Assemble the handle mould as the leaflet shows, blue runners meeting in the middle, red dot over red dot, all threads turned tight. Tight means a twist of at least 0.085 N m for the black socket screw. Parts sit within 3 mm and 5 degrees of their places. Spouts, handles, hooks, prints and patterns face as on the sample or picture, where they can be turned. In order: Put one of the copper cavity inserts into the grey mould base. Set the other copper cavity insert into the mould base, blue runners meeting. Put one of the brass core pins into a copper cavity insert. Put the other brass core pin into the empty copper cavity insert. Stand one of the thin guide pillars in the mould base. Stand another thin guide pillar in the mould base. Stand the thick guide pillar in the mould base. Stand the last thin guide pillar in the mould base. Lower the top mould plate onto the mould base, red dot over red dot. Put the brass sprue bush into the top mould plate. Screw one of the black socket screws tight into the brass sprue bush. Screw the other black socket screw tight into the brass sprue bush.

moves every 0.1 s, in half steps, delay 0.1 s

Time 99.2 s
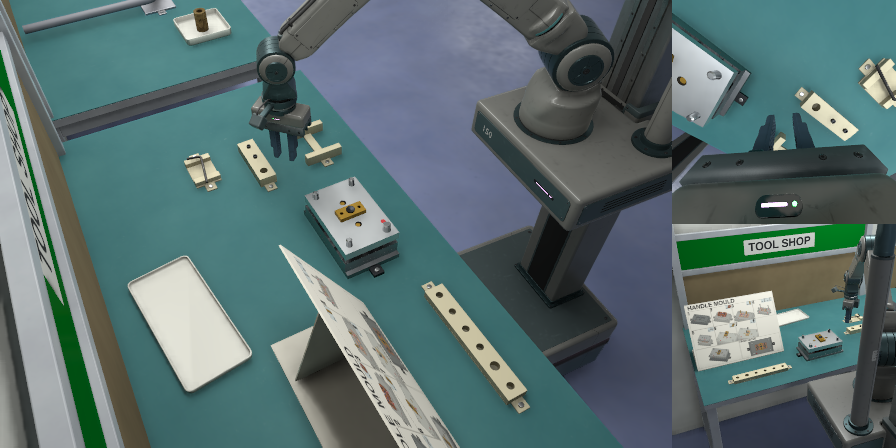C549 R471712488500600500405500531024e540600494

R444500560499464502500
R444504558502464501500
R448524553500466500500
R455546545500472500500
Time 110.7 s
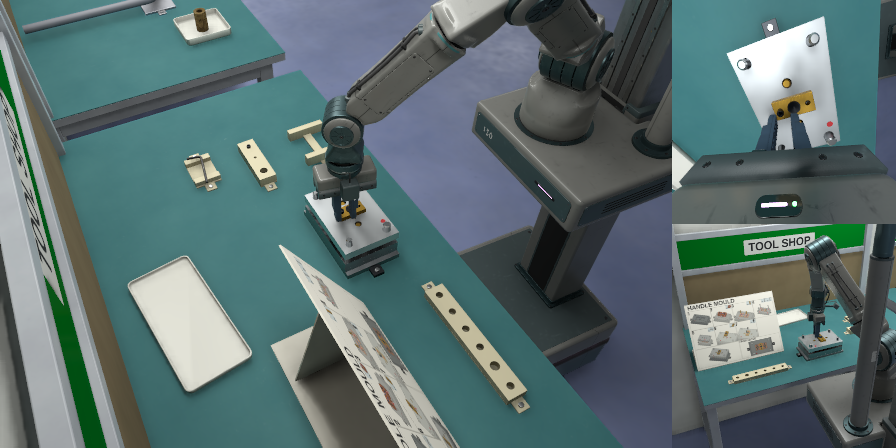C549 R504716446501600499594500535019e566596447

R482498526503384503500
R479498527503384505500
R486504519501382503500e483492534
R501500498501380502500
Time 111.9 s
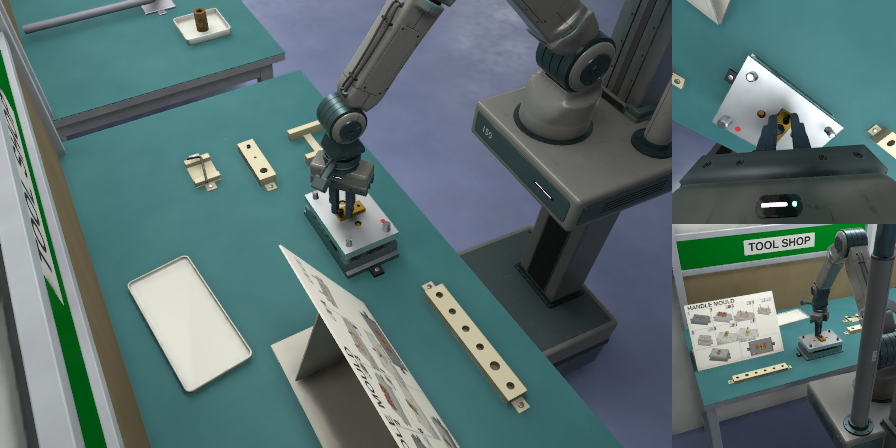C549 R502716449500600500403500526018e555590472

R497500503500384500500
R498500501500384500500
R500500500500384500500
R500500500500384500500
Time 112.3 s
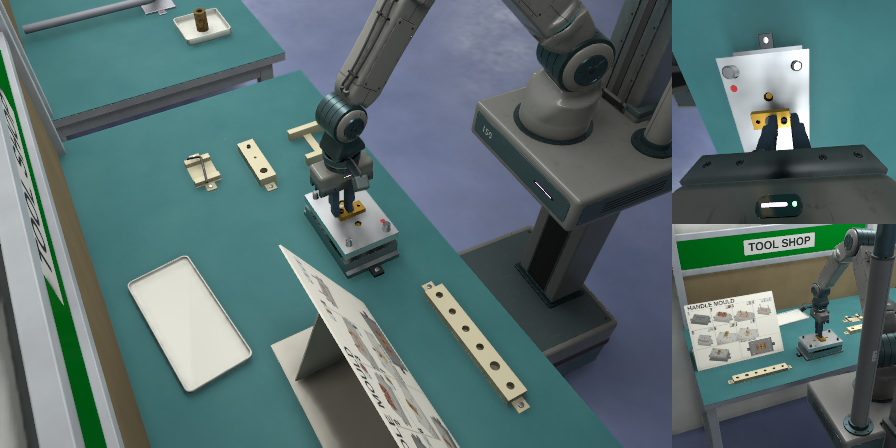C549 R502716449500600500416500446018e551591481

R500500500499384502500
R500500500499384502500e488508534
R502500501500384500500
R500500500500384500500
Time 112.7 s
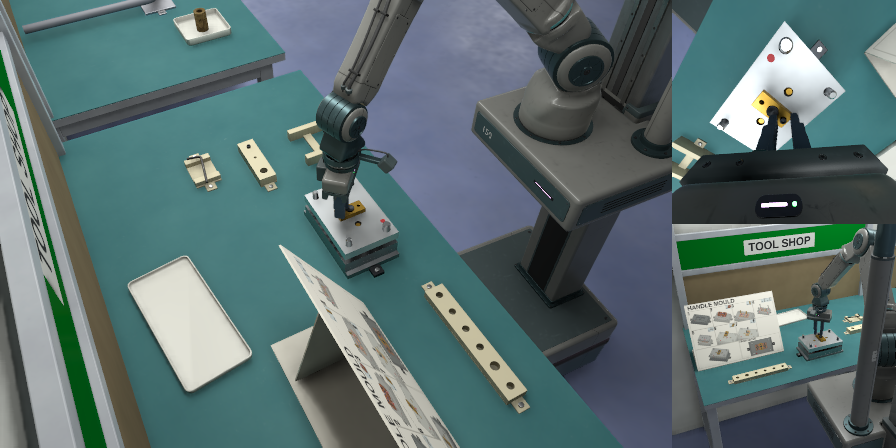C549 R502716449500600500484500401018e547593489

R498500499500392500500
R499500502500430500500
R500500500
R502500501500496500500
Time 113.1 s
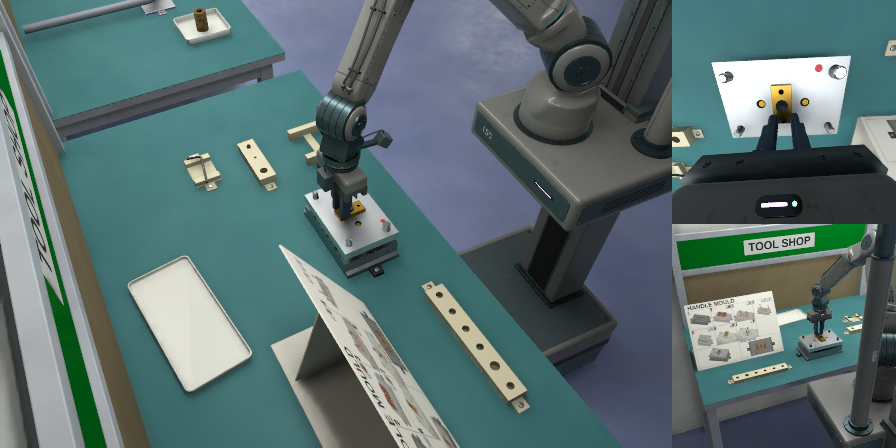C549 R502716449500600500552500415018e544596496

R500500500500500500482
R500500500
hold
hold
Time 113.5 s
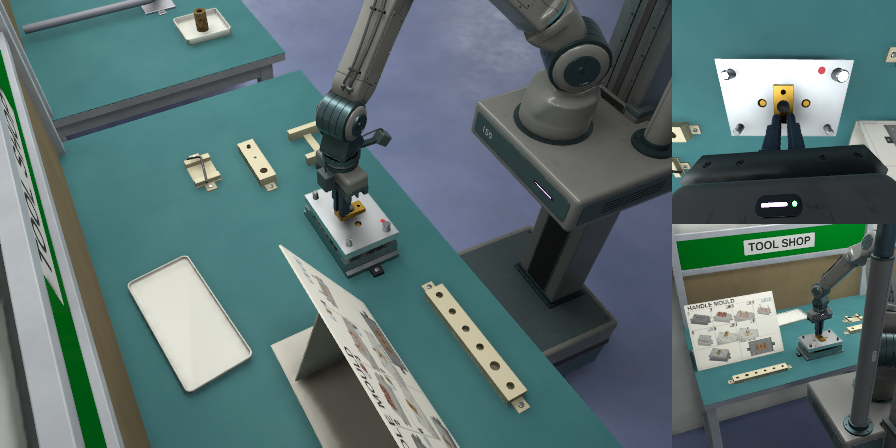C549 R502716449500600500554500416008e544596496

hold
hold
R500500500500546500500
R501500498500592500500
R501500498500612500500
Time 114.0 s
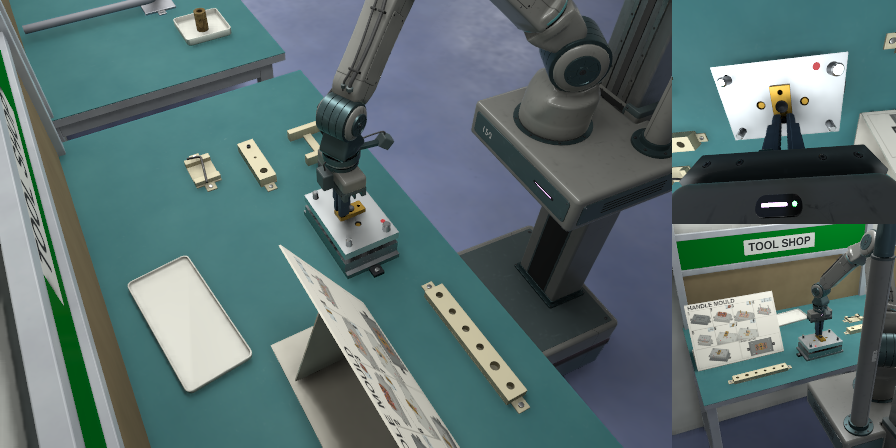C549 R502716449500600500535500406008e545595495

R500500500500614500500
R500500500500614500500
R500500500500614500500
R500500500498614499500
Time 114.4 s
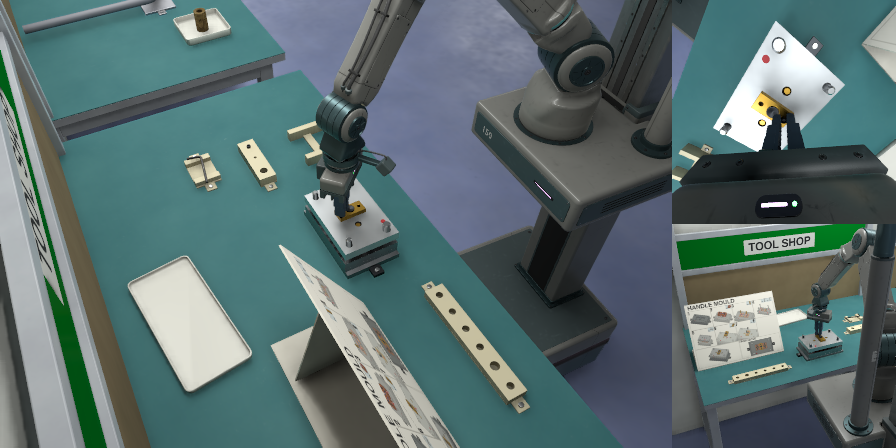C549 R502716449500600500456500410008e548593487

R500500500498614499500
R500500500501614498500
R500500500501614498500e518494453
R500500500501614498500
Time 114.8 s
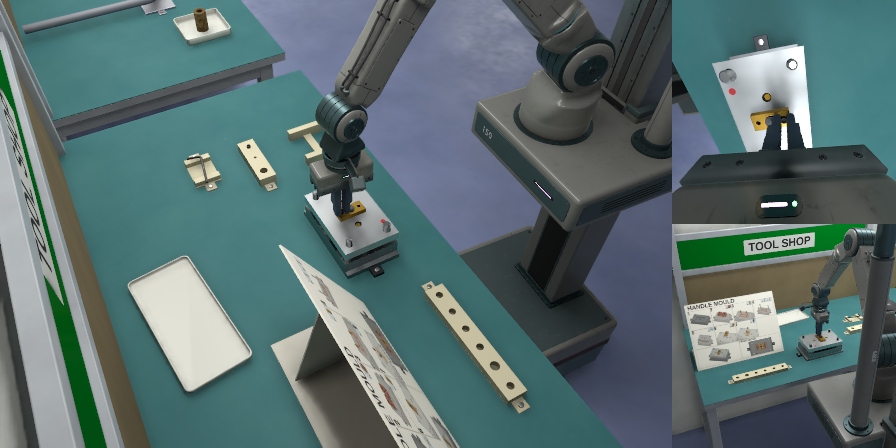C549 R502716449500600500404500471008e551591479

R500500500500614500500
R500500500500614500500
R500500500500614500500
R500500500501612498500
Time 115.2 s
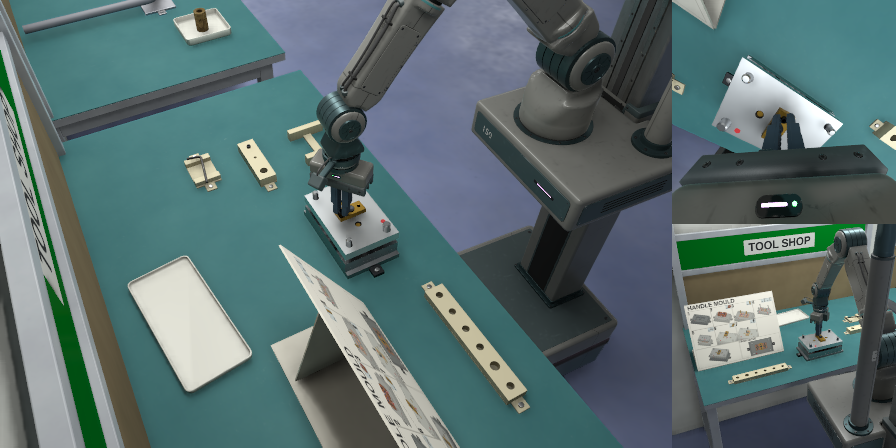C549 R502716449500600500414500550008e555590471

R500500500501612498500
R502500501500614500500
R502500501500614500500
R502500501500614500500
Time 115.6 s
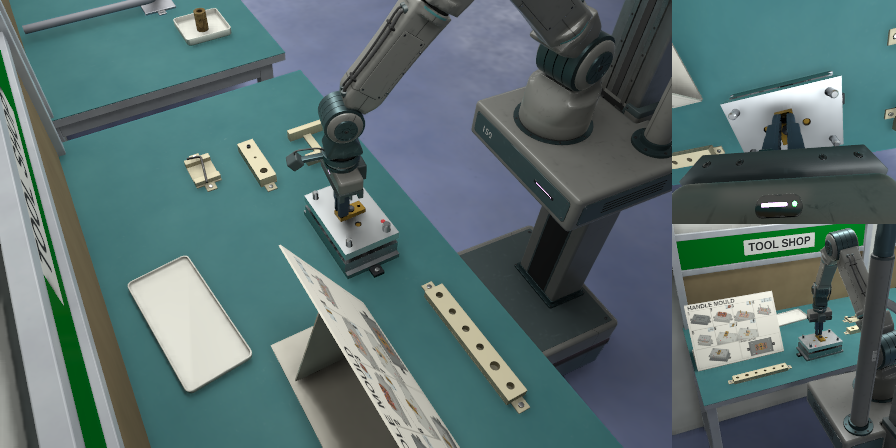C549 R502716449500600500478500597008e559591463

R500500500501614498500
R500500500501614498500
R500500500500614500500
R500500500500614500500
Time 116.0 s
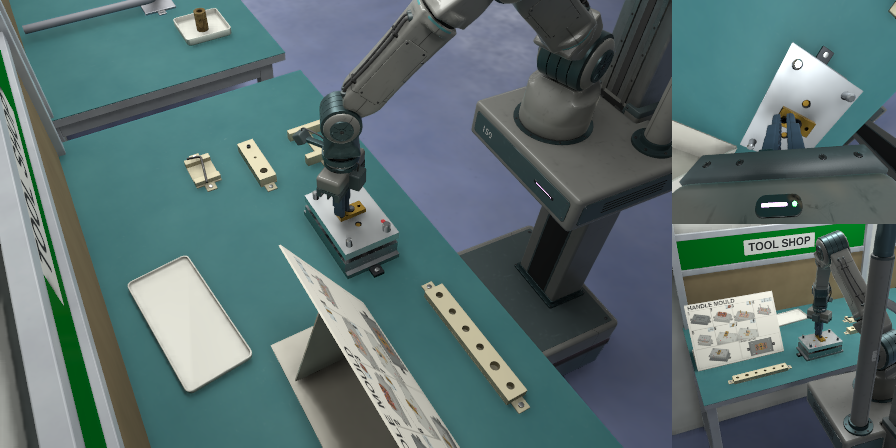C549 R502716449500600500556500583008e562593455

R500500500500614500500e520518454
R500500500500614500500
R500500500500614500500
R500500500501614498500
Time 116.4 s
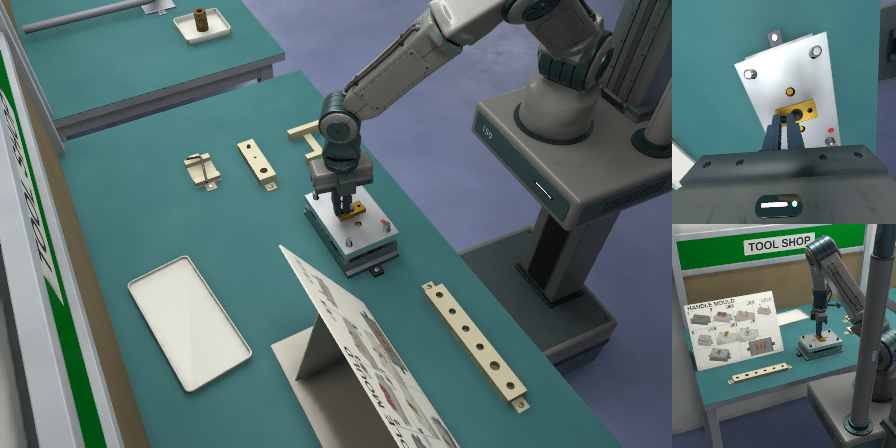C549 R502715449500600500599500516008e566596446

R500500500501614498500
R500500500500614500500
R500500500502608501500
R500500500502584501500
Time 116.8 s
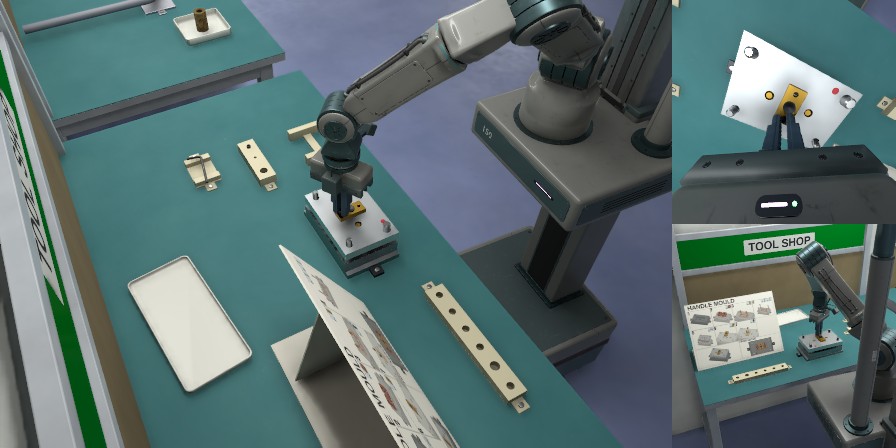C549 R502715449500600500579500439008e569601439

R500500500500554500510
R500500500500526500500
hold
hold
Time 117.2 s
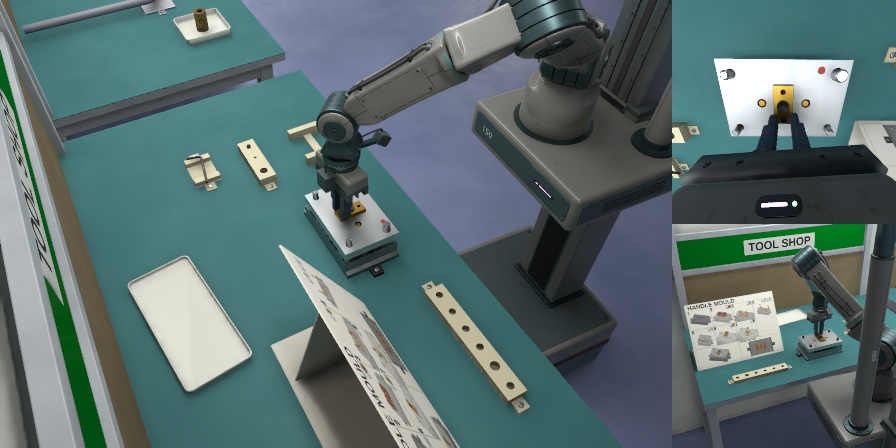C549 R502715449500600500554500416018e570604435

hold
hold
R502500501500454500500
R502500501500406500500e490482526
R499498502500384500500
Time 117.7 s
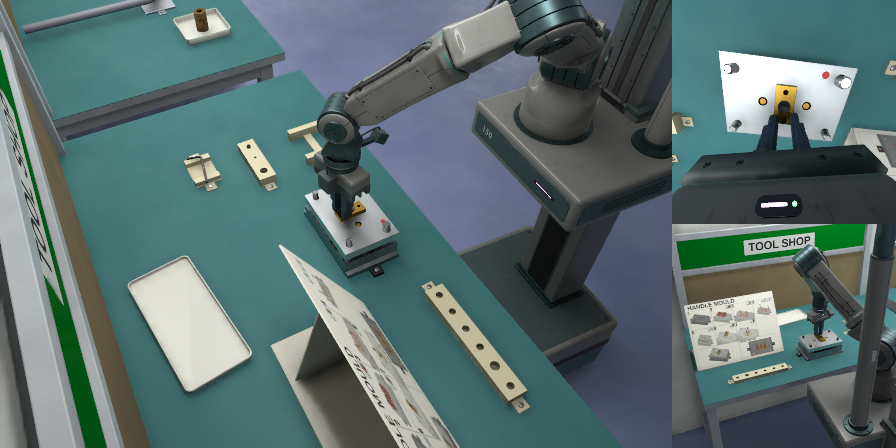C549 R502715449500600500570500429018e570603436

R499498502500384500500
R500498500500384500500
R500498500500382500500
R501500498500382500500
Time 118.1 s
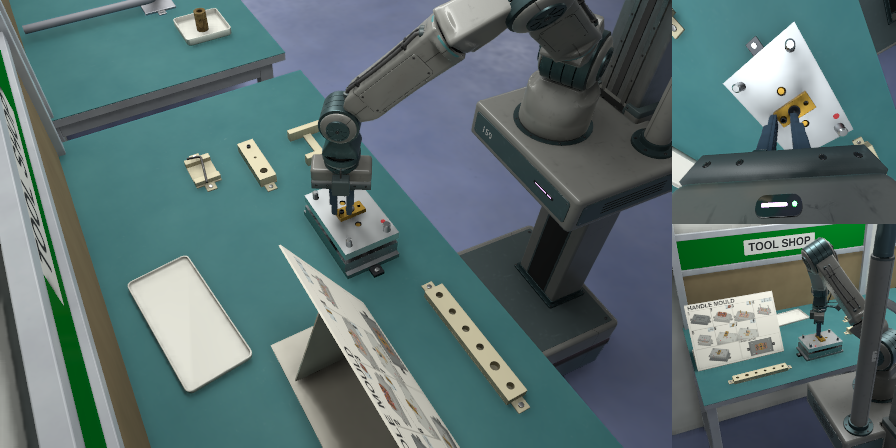C549 R502715449500600501600500504018e567598443

R501500498498384499500
R500500500498384499500
R499498502500384500500
R500498500500384500500
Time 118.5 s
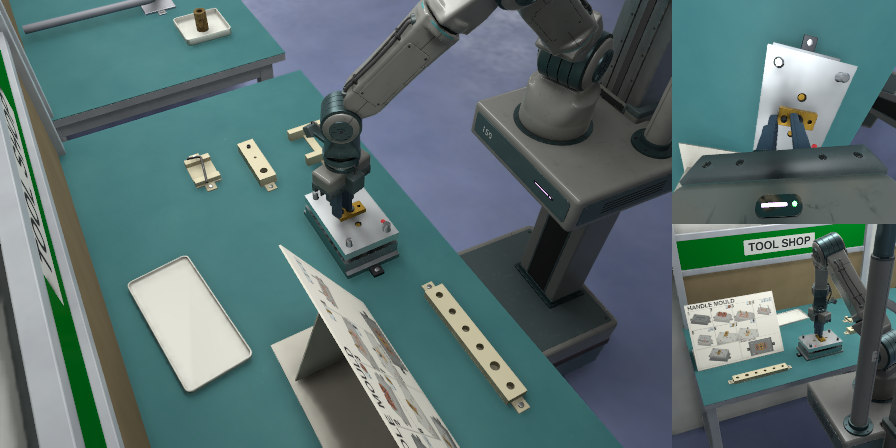C549 R502715449500600500563500577018e563594452

R500498500500384500500
R499500502500384500500
R500500500500384500500e485492535
R500500500498382499500
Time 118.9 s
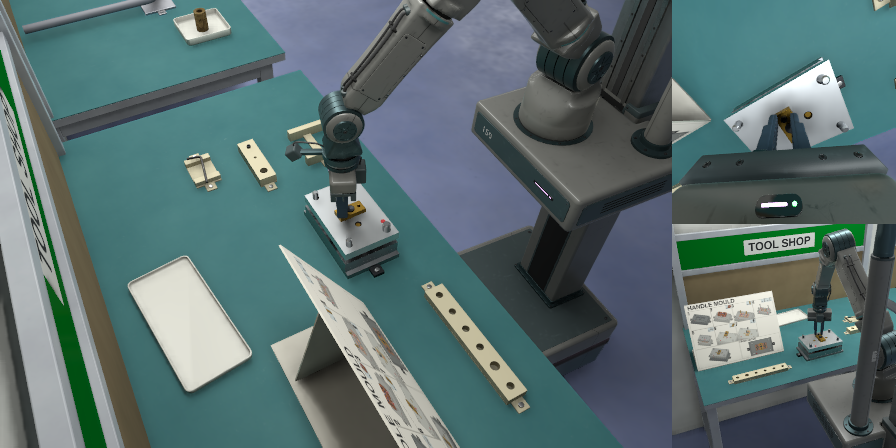C549 R502715449500600501485499599018e560592461

R500500500500382500500
R499500502499384502500
R500500500500384500500
R500498500500384500500
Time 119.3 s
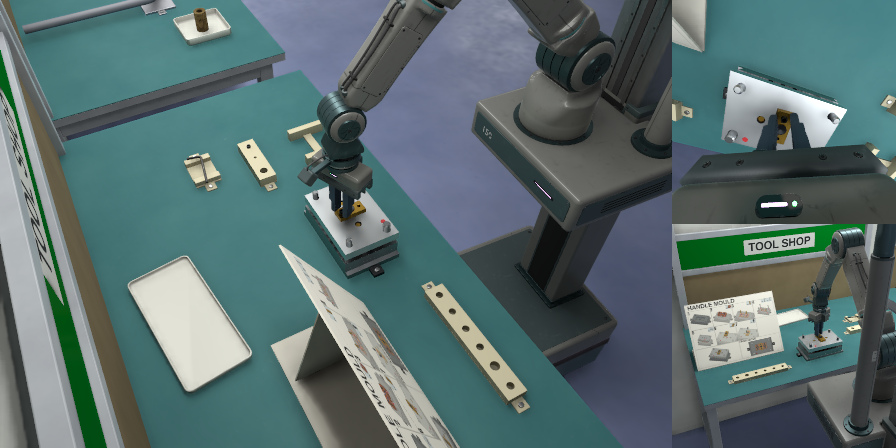C549 R502715449500600500416500555018e556590469

R500500500500384500500
R502500501500384500500e486500533
R500500500500384500500
R500500500500384500500
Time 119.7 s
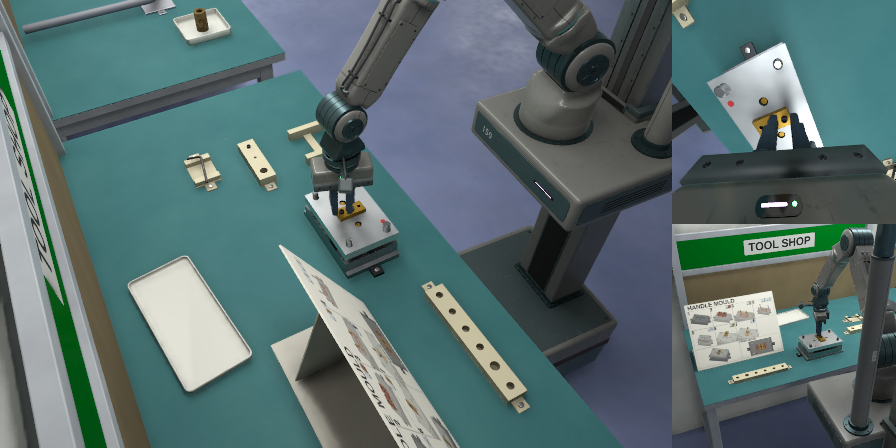C549 R502715449500600500403500475018e553591476

R499500502500384500500
R500500500500384500500
R500500500499384502500
R500502500499384502500
